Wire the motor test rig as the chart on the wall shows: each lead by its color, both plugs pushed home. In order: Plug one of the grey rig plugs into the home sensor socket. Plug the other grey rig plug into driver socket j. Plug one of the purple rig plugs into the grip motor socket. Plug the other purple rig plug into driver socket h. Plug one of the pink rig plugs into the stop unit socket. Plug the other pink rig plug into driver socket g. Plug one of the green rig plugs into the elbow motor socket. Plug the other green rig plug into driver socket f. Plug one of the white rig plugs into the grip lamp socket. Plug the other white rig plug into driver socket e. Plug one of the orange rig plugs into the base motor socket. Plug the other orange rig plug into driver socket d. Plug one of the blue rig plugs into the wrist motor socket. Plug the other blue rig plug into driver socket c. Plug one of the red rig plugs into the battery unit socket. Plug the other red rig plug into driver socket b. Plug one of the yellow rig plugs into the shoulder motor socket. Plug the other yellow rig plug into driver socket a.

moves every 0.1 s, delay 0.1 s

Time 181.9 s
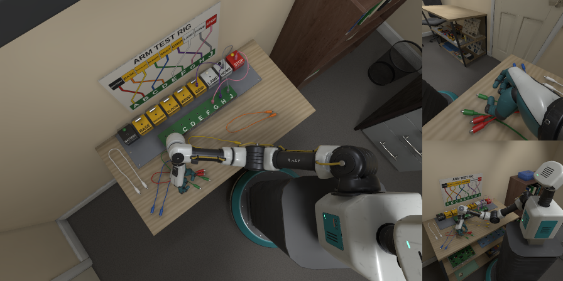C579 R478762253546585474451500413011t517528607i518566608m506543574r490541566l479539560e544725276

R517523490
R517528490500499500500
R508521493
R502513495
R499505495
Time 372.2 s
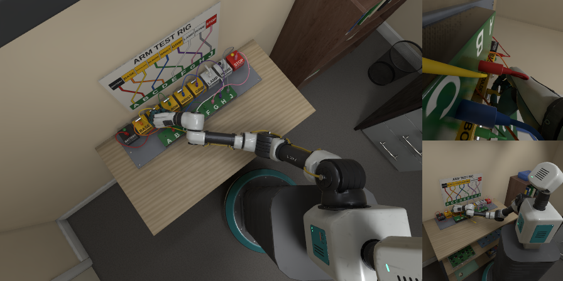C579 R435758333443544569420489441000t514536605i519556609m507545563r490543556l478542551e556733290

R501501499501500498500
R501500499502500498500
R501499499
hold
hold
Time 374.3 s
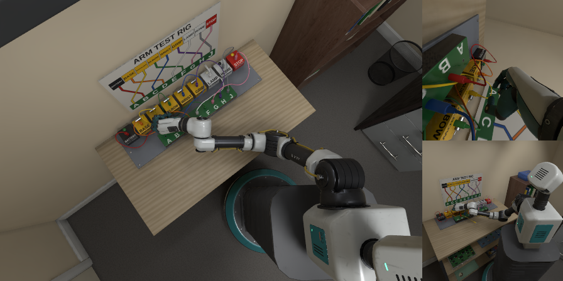C579 R443746324444545570420492441011t517528606i517566608m506543574r490541566l478539559e565735291

R496511503
hold
R501497499500500500500
hold
hold
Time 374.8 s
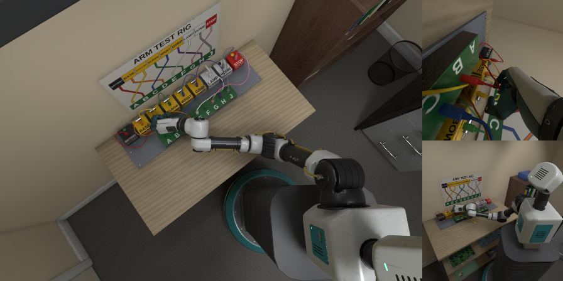C579 R441750326446545571418494442011t517528606i517565608m506543574r490541566l479539560e563735290

R496506505
R491514511
R489515514
R490509514
R491503512
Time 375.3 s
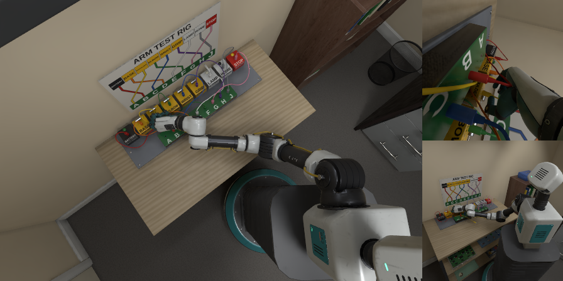C579 R437756330446545571418494443011t517528606i517565608m506543574r490541566l479539560e558734290

R493500509
R497499505
hold
hold
Rt500505500i501495500
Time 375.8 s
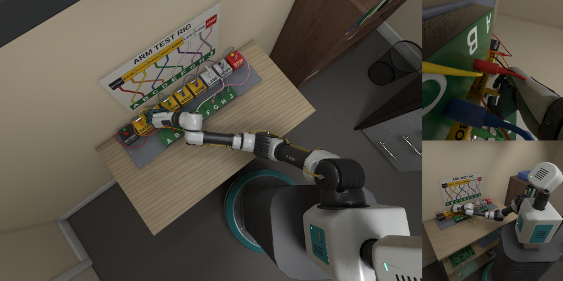C579 R435757334446545571418494442011t517528606i517565608m506543574r490541566l479539560e555732290

hold
Ri500495500
Ri500495500
Rt500498500i500495500
Rt500496500i501495500
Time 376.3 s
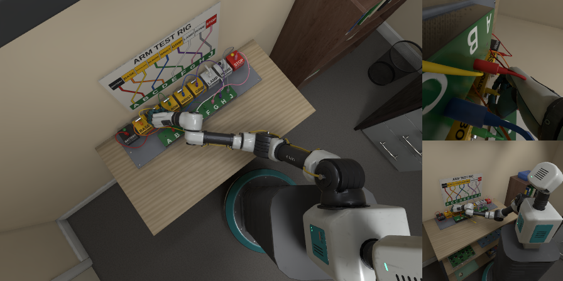C579 R435757334446545571418494442003t517533606i518559608m507543574r490541566l479539560e555732290

Rt500501499i500498498
Rt501506497i501495496m500500497r500500497l500500498
Rt501511496i502492494l500500497
Rm500500497
Rt501509496i502490495m500500497r500500497l501500497
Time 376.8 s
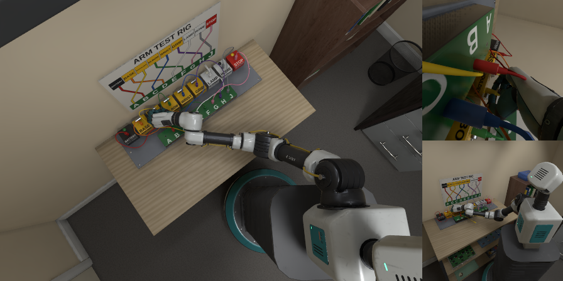C579 R435757334446545571418494443001t518534605i519557607m507543572r490541564l479539557e555732290

Rm500500497
Rm500500497r499500497l501501498
Rm500500497r499500497l500500498
hold
Rm500500497r500501497l500500498
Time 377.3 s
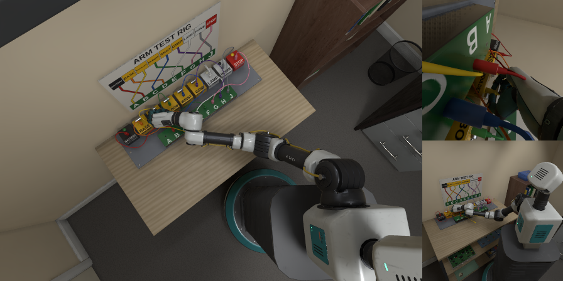C579 R435757334446545571418493442000t518535605i520557607m507543567r490540559l479539554e555732290

R502498499t501514493i502485491
R503497498501500499500t502517490i503482488m500501498l500501499
R504498498t502519489i503481487m500501498r500501499l500501499
R504501498499500501500i504480487r500501499
R503503499498500503500m500501499l500501499
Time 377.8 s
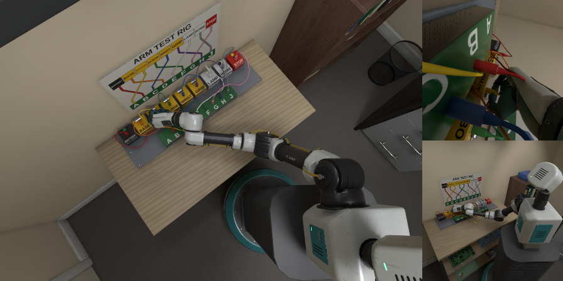C579 R435757333446545571418494442000t517536605i519557608m507544563r490542557l478541552e556733290

R503506499498500502500r500501499
R503508500499500501500
hold
R503506500
R502504500500500498500
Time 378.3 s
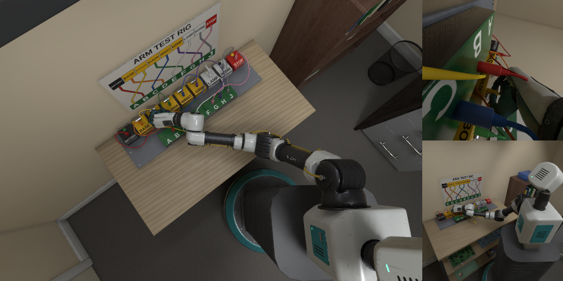C579 R435757333445545570419490442000t516536605i518557608m507545563r490543556l478541551e556733290

R502502499501500497500
hold
hold
hold
R503501500
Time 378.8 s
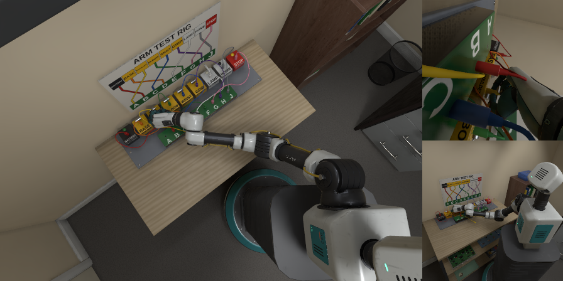C579 R435757333446545571419492442000t516536605i518557608m507545563r490543556l478541551e556733290

R503500500
R502498500
R502497500
R502496500
R503496499
R503496499
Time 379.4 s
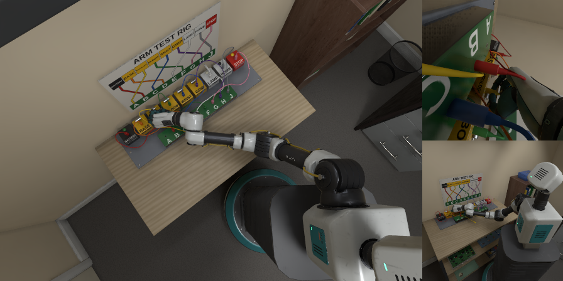C579 R435757333446546571419492442000t517536606i519557608m507545563r490543556l478541551e556733290

hold
R502496499
hold
hold
R502499499
R502501499
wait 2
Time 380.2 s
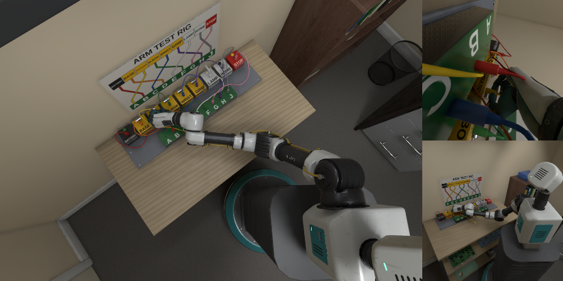C579 R435757333446545571419492442000t517536606i518557608m507545563r490543556l478541551e556733290

hold
R502499500t502509495i502489493
R503498499t501500500i500499500
R507496495t500498500i500502500
R511492490t500496500i500504500
R514486483t499492501i499508498m500499503r500499502l500499501
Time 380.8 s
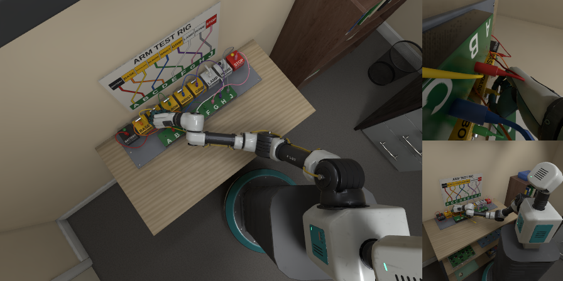C579 R437756332446546571418493443004t517534606i518560609m507545563r490543556l478541551e559734291

R517479480500500500500t500495501m500499507r500499504l501497503
R522469480498501498500i499504499m500498507l501498505
R528461484495503494500m500500506r500499506
R532463488490505489500i500499500m500500505l500500502
R533472492485506484500r500499505l500500502
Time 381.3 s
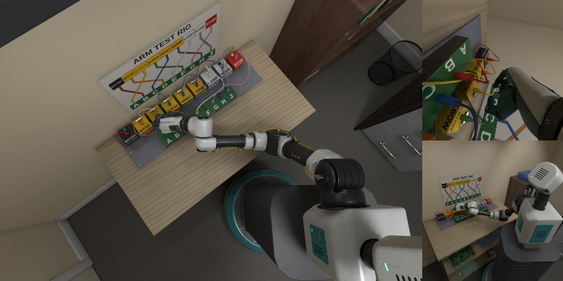C579 R450742323452555569416495446011t517529607i517566607m507544572r490541563l479539556e568734296

R533480495481506480500r500500502
R534485497480505478500r500500502l500500502
R533489499479504477500
R532493500479503478500l500500502
R530496501480501479500
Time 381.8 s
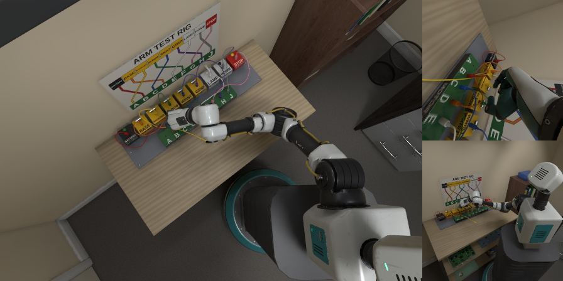C579 R467737321483586547413509452011t517529607i517566608m507544574r490541566l478539558e570718316

R529498502481499481500
R527500502480498482500
R526501503480498483500
R528503503478496482500
R528504504477494483500
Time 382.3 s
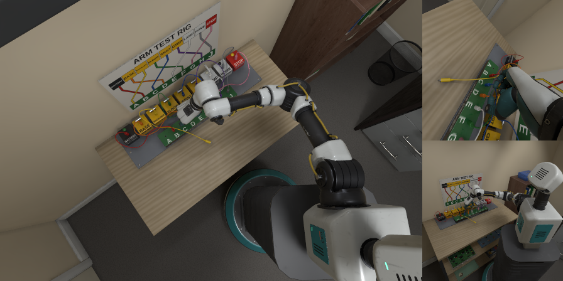C579 R482739321512598516420519444011t517529607i517566608m507544574r490541566l478539559e574696331

R530506504476492484500
R531508504475490485500
R531511504474488486500
R529514503474487488500
R525514502479488491500
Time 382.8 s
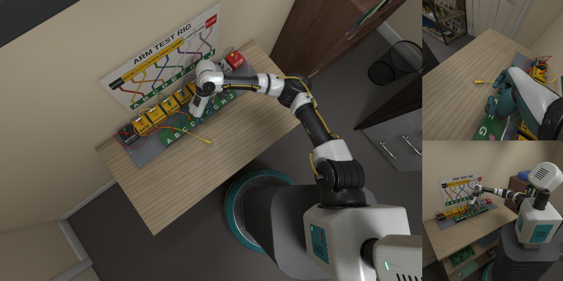C579 R499745322537591479436509424011t517529607i517566608m507544574r490541566l478539559e571697330

R519513500484490494500
R512509499492494497500
R507506499497498499500
R504502499
R502500499
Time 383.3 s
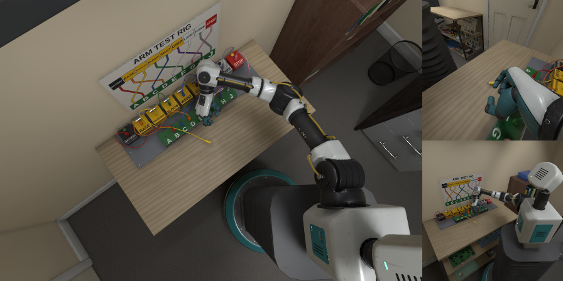C579 R504750322544585470443500418011t517529607i517566608m507544574r490541566l478539559e567702327

hold
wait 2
B498499504
B494496518
B488492536
B483489552
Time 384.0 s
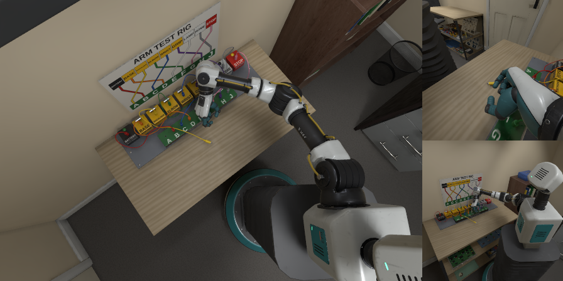C579 R502750320545585472446500416011t517529607i517566608m507544574r490541566l478539559e564702327

B479487560
B479487560
B481488555
B487492540
B493496521
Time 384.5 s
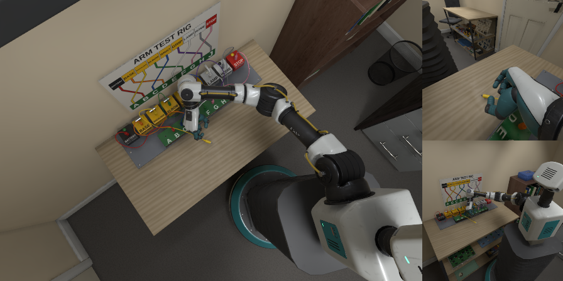C579 R492750306549585481464500407011t517529607i517566608m507544574r490541566l478539559e551702325

hold
hold
hold
hold
R502510501
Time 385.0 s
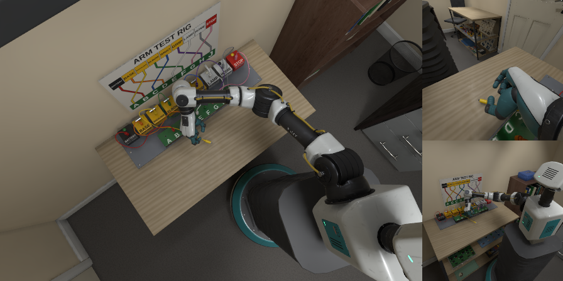C579 R490750304550585482466500406011t517529607i517566608m507544574r490541566l478539559e550702325

R502522501
R502528499
R502524499
R503516499
R503507499
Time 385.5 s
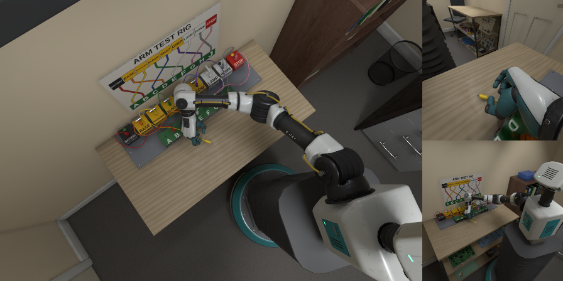C579 R491761305550585482466500406011t517529607i517566608m507544574r490541566l478539559e549708320

hold
hold
R501498499
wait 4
R501498498
hold
hold
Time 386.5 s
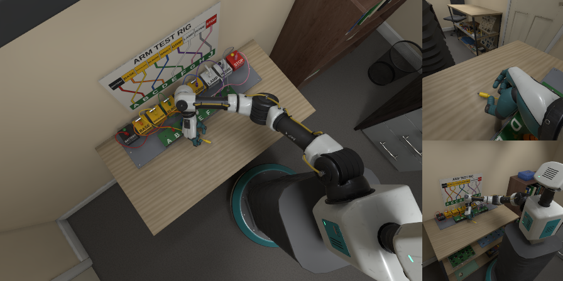C579 R491762304550585482466500406011t517529607i517566608m507544574r490541566l478539559e549708320

hold
R509509495502500505500
R516520491503500509500
R517524492502500507500
R510521495
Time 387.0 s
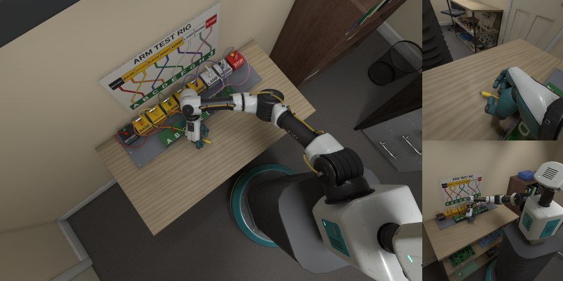C579 R495769302543589485466500406011t517529607i517566608m507544574r490541566l478539559e556708324

R503519497500500501500
R501516498
R501509499
hold
Rt499505501i500496501
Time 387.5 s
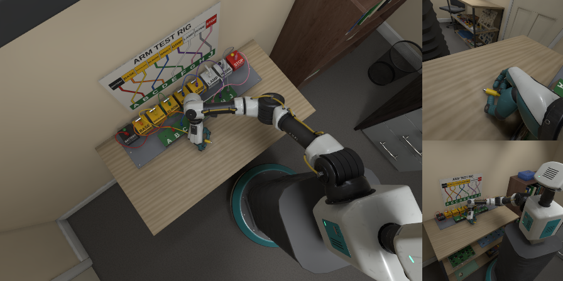C579 R495775302542589485467500406011t518529606i518566607m507544574r490541566l478539559e556712321

hold
R502503499
Ri501496500
R502503499i501495500
Rt498498500
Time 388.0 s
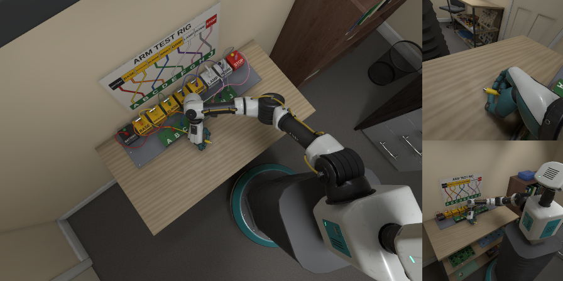C579 R495775302542590485466500406004t519533606i519560607m507544574r490541566l478539559e556712321

Rt498496501i500496501
Rt499501500i500499500
Rt499506498i500496498m500500498r500500497l501501498
Rt499511496i501492496m500500497
R502499499t500511496i502491496m500500497l501501497
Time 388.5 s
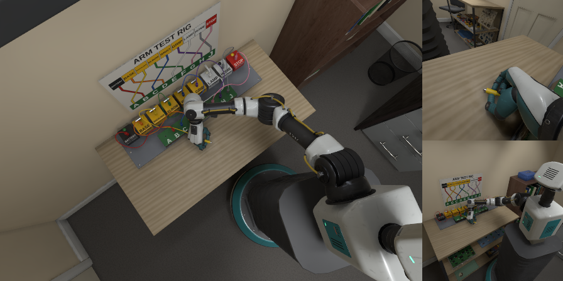C579 R495775302542589485466500406001t519534605i519557606m507544572r490541564l479540558e556712321

R502492499m500500497r500500497
R501484499t500510496m500500497l500500498
R501476500t500507497i500493497m500500497r500500497l500500498
R501473499t500504498i499496498m500500497r499500497l500500498
R502476499m500500497l500501498
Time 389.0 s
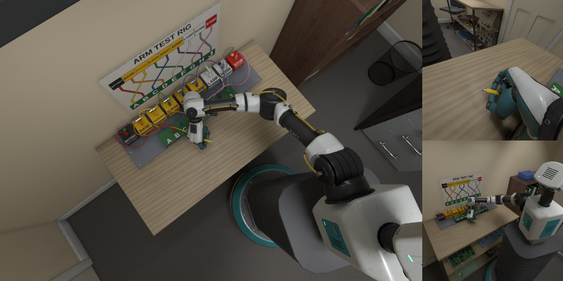C579 R496768302542589485466500406001t518535606i519557607m507544567r490540560l479540554e558707326

R501482499t500505498m500500497r500501497l500501498
Rm500500497l500501498
hold
R501498499m500501498r500501498l500501498
R501498499
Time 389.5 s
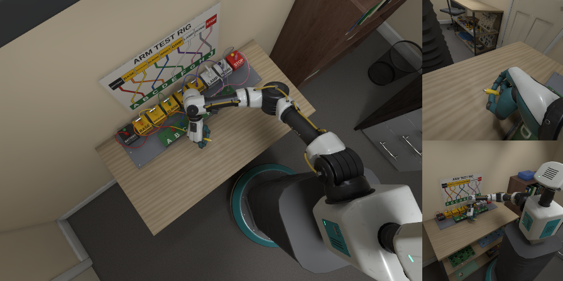C579 R496764302542589485466500406001t517534606i518557607m507544563r490542557l478542552e558703328

R501495499
R498482500
R494466502502501500500
R486451504510505501500
R479444506518509502500
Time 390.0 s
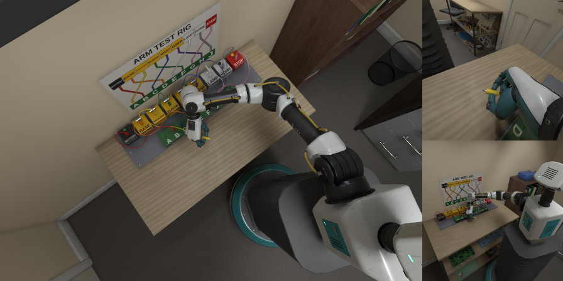C579 R492752303542590489464505407002t517534606i518557607m507545563r490542556l478542551e557695332

R474447508524512504500
R472454508526514506500
R472463508526515508500i501495498r499501500
R473470508525514510500t501507497i501494497
R473475507524513512500t501508496i501493496
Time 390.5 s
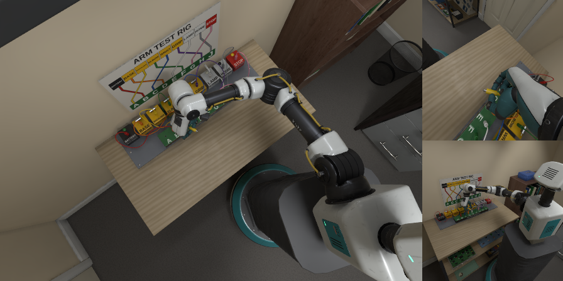C579 R478731309532592520441536428002t517535606i518557607m507545563r490543556l478542551e552690332

R475480506522512513500t501509496i501492496
R476484505521511514500t501510495i502491495
R478487505520509514500t501511495i502490495
R478491504519508515500
R479494503518508517500
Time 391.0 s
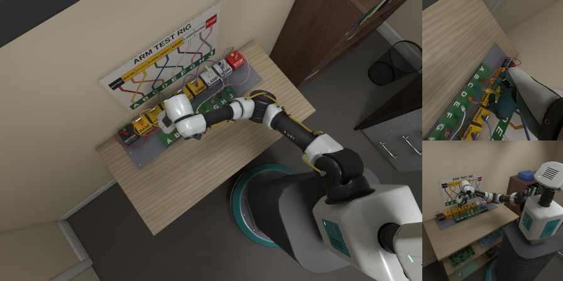C579 R464723313517587547420540456001t517535606i519557608m507545563r490543556l478542551e543707317

R479498502518507518500
R479501502519506520500
R479507500519504521500
R480514499519503522500
R482523496518502523500
